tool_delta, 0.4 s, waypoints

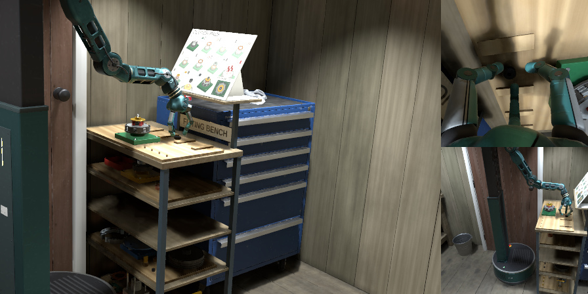R -156 506 2295, 0 100 0, -100 0 -6, 45, tips 0 -31 152, 27 15 153, -27 15 153. Base. Camera 1395, 1 24 97, 100 -6 0

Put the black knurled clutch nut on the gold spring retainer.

R487499500500500512501t500500500i500501500m500501500 B500500500
